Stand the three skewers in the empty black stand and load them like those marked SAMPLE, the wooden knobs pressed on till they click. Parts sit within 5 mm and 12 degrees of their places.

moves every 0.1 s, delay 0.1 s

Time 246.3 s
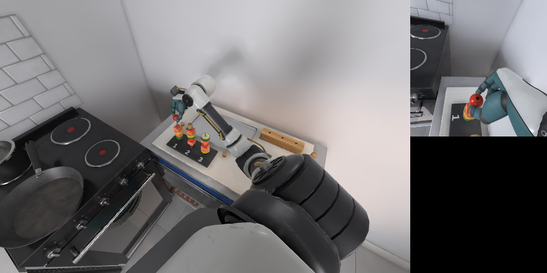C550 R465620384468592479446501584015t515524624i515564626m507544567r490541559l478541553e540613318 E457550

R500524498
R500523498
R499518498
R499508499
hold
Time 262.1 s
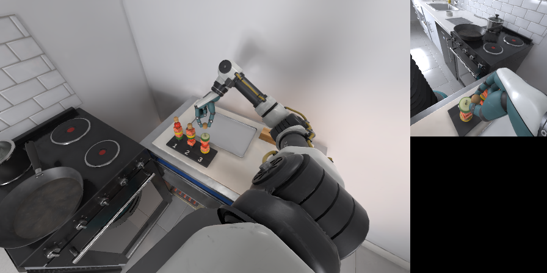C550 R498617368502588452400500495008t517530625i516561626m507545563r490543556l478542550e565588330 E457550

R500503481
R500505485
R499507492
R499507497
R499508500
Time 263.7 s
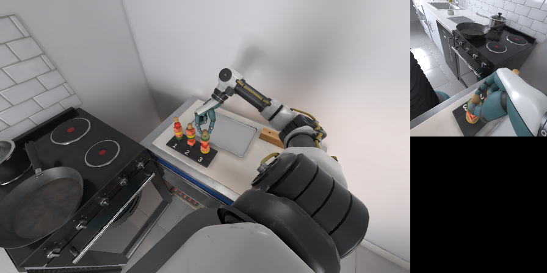C550 R499621362502588452400500496011t516528625i516563626m507545563r490543556l478542550e571587327 E457550

R490482516503514502500t499495500i500507500m500499504r500499504l500499503
R487484521504518503500t499498500m500500506r500498507l501498506
R484489524505521503500m500500506l501499503
R481493524506522503500m499500506r500499505l500500502
R479497522506522503500m499499504r500500502l500500502
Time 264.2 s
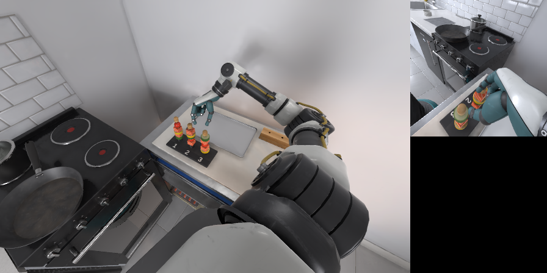C550 R494615370489590457402496517021t515522625i515572626m507544570r490540563l479539556e574581328 E457550

R478499521506522503500m500500502r500500502l501499502
R479502519506522502500l501499503
R479503518506522502500m500500501
R481503515506522501500
R483502512506522501500
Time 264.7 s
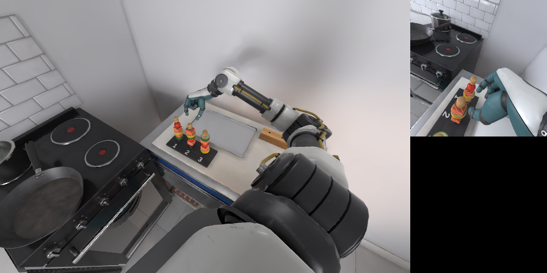C550 R484615381473592472414490550021t515522625i516572626m506544574r490540566l479539559e573586326 E457550

R487502509506522501500
R491501507506521501500
R494500505506521500500
R496499504506521500500
R499499501506522499500
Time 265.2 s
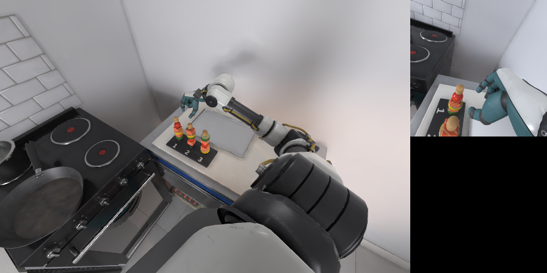C550 R478616387465593492436483575021t515522625i516572626m506543574r490540566l479539560e568598320 E457550

R501498500505522499500
R504497498505522499500
R506497496505521499500
R508496494505521498500
R510496493505521497500
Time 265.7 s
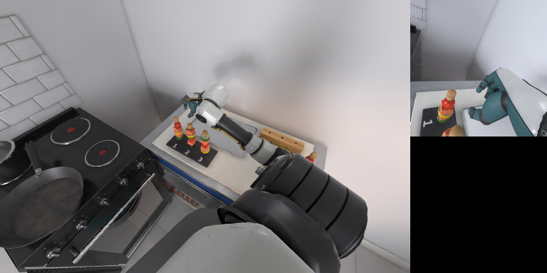C550 R480616388466594511465477591021t515522625i516572626m506543574r490540566l479539560e560611312 E457550

R510495492505521497500
R511495492504522497500
R512494491504521497500
R513494491504522497500
R513495490504521496500
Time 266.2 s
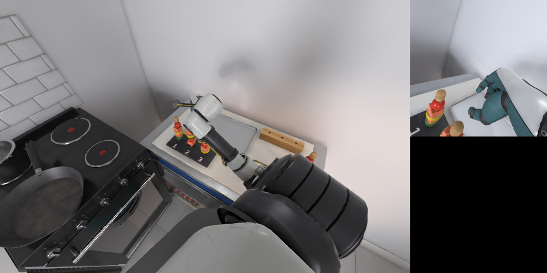C550 R485614385476593528497471596021t515522625i516572626m506543574r490540566l479539560e544623302 E457550

R512495491504521496500
R512495491503521496500
R512495491503521496500
R512495491503521496500
R512495491503521495500
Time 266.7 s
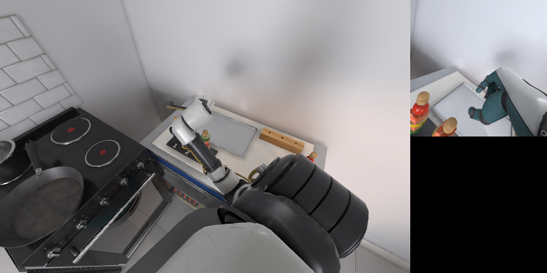C550 R492612382492592538527465590021t515522625i516572626m506543574r490540566l479539560e527628293 E457550

R512495491502521495500
R512494491502521495500
R512494491502521495500
R512495491502521495500
R512495491501521496500
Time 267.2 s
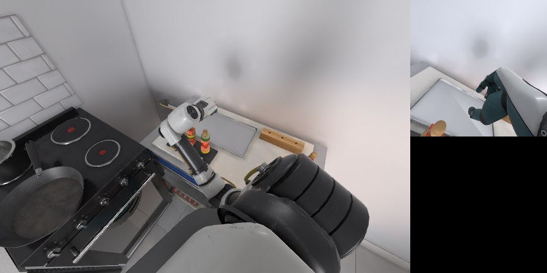C550 R499610378513590541553459574021t515522625i516572626m506543574r490540566l479539560e515628290 E457550

R513494491501521496500
R513494492501520495500
R512495492501520495500
R510495494500516496500
R507495495500512497500
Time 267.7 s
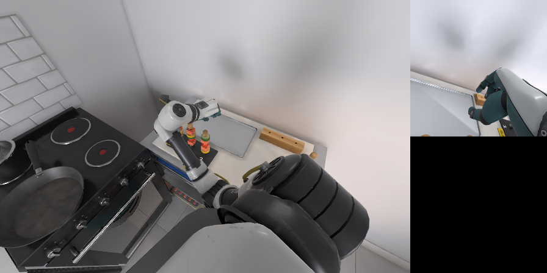C550 R506608374532588535571453553021t515522625i516572626m506543574r490540566l479539560e510626293 E457550

R504496497500507498500
hold
R500499498
hold
hold
Rt504502500i499502500m500500501
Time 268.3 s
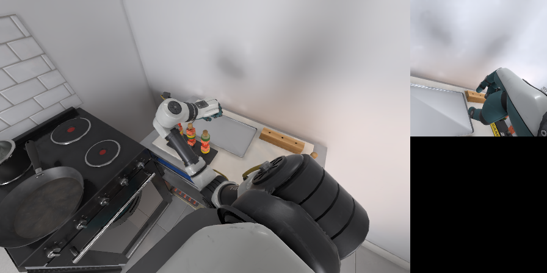C550 R508608373538587531575451544021t515522625i516572626m506543574r490540566l479539560e509625295 E457550

Rt527514498i500523499m499502517r500499505l500500501
Rt547535486i504548490m498527544r498509535l499500514
Rt547553469i508558478m497579544r494551554l492521540
Rt521561457i509546474m499599514r492596530l483564537
Rt493551461i508524481m500580481r495588499l479577511
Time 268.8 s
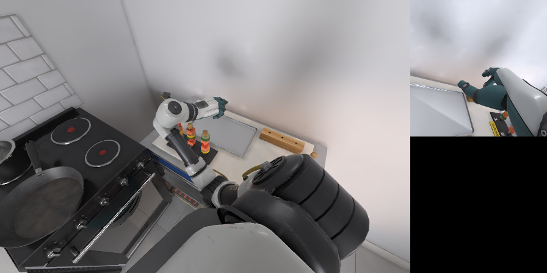C550 R508608373538587531575451544032t569564604i521627612m503595627r486568617l477547591e509625295 E457550

Rt485529478l487558488
Rt490512491i502503496l497523487
Rt495504499m500504496r500508492l501508493
R500504499r499506494l501505495
R500513499i500499500r499505495
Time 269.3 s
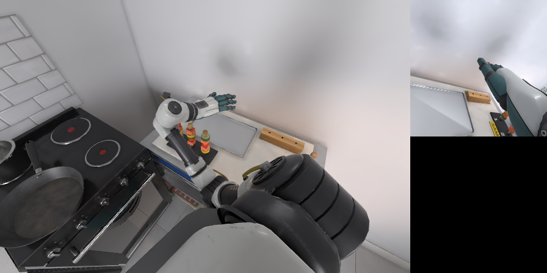C550 R508608373538587531575451544028t557604574i526641600m504654602r483641601l460620589e509625295 E457550

R500527498499500500500
R500541498i500503496r500501499l500501498
R500549498
R499553499
R499547499i501504495
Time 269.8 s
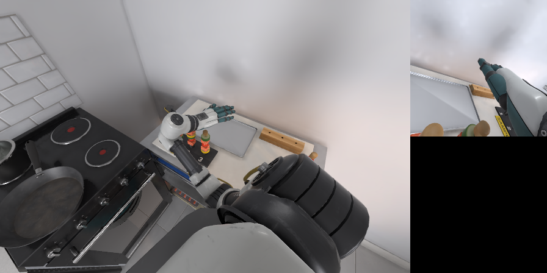C550 R508624373538587530575451545028t556604574i526640601m504654601r482645598l460622587e513628290 E457550

R499537499l500502498
R500523499
hold
Ri500499500l499501498
Ri500503496
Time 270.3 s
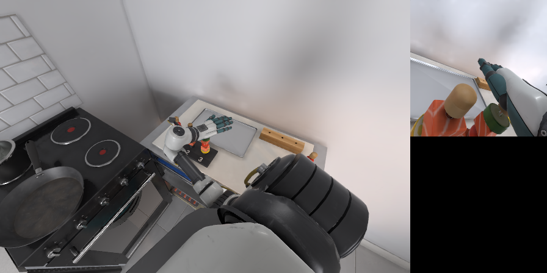C550 R508638373538587530575451545028t556604574i527641601m504654601r482645598l460624585e516630285 E457550

hold
Rl500501499
hold
Rl500502498
Ri500499500l500502498
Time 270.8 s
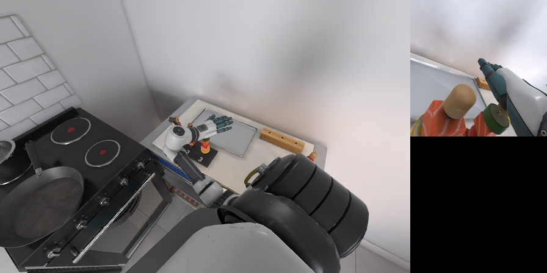C550 R508638373538587530575452545028t556604574i526641600m504654601r482645598l460623585e516630285 E457550

Ri500503496
hold
hold
R499500499l500499501
R499502499i500499500
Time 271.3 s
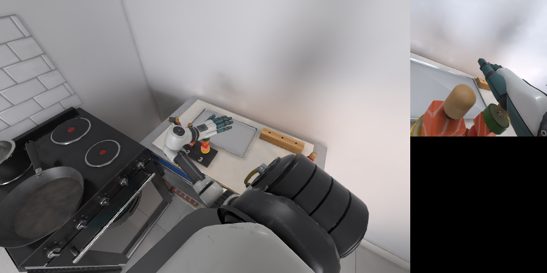C550 R508638373538587530575452545028t556604574i526641600m504654601r482645598l460624584e516630285 E457550

R499504499i501503496l500499501
R500505499i501503496
R500505499
R500507499
R500509499
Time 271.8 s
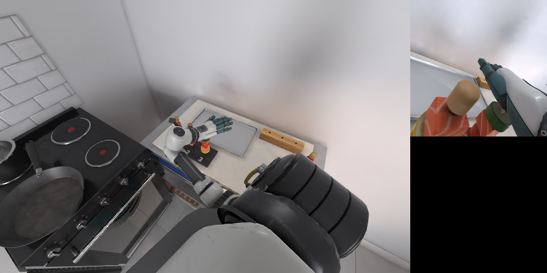C550 R508639373538587530575452545028t556604574i527640601m504654601r482645597l460623585e517630285 E457550

R500511499i500503496
R500513499
R500514499
R501516499
R499500501500500500500
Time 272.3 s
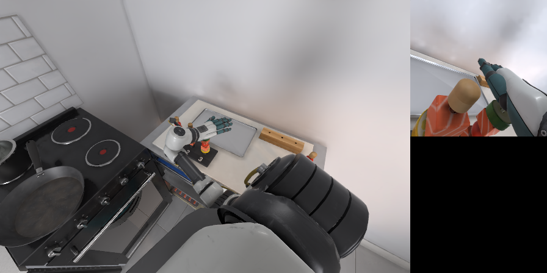C549 R508640374536588530576454545028t556604574i526640601m504654601r482645597l460623585e516630286 E457550

R500499501501500498500t499500501
hold
Rt500499500
Rt501499500
Rt501500500
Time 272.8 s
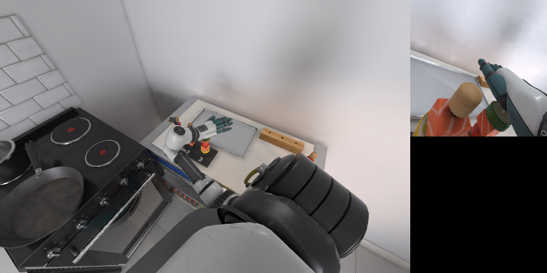C550 R508639373536588529576454545028t555604575i526640601m504654601r482645597l460623585e516630285 E457550

hold
R498496501
R495489504
R486484509501500498500
R476482515
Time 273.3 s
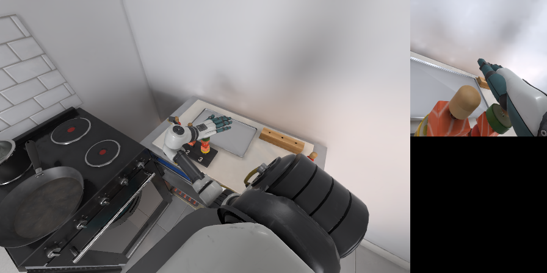C550 R507638374537588530576453545028t556604575i526640601m504654601r482645597l460623585e516629285 E457550

R467489518501500498500
R463497519
R468506515501500499500
R479509510
R490508504
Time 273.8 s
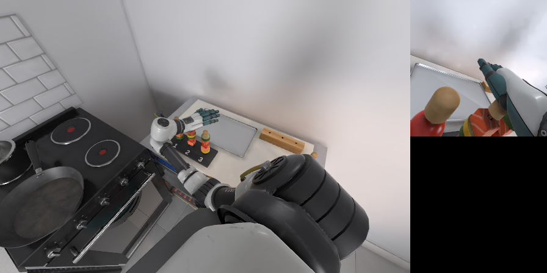C550 R493636382540587531575450544028t556604575i526640601m504654601r482645597l460623585e503624293 E457550

hold
hold
hold
hold
hold
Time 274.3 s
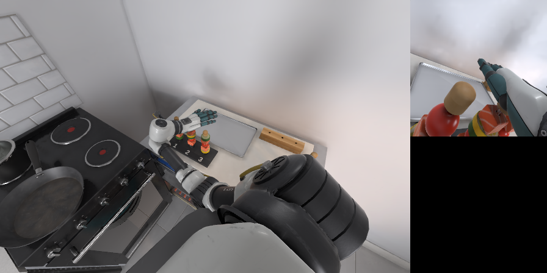C550 R492638383539586531575450544028t556604575i526640601m504654601r482645597l460623585e501623294 E457550

R500500500
R500502501500500501500
R500504501
R500504500500499501500
R500505499
R500507498t499500500
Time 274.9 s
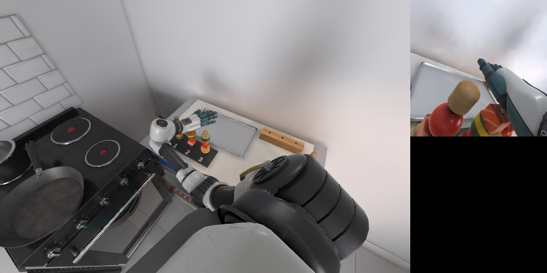C550 R492639384538587531575451545028t556604575i526640601m504654601r482645597l460623585e501623294 E457550

R500509499500500500500
R500511499
R501512499t500501499
R501514499t499501499
R501516499t500501499
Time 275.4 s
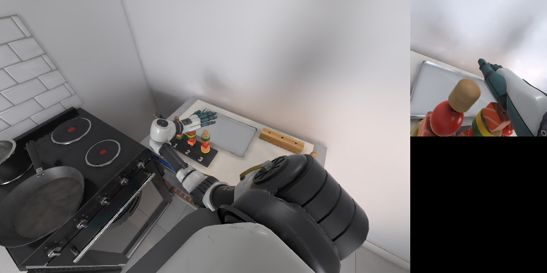C550 R491640384536588531576453545028t556604574i526640601m504654601r482645597l460623585e501623295 E457550

R501518499
R499500501500500500500
Rt500500501
Rt501499501
Rt499500501
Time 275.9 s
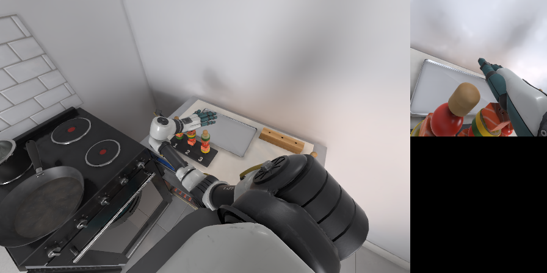C550 R491640384534589529577456546028t556604574i526640601m504654601r482645597l460623585e501623295 E457550

Rt497501500
Rt499500500
R500499499t501499500
R497494502t501499500
R492487506501498499500
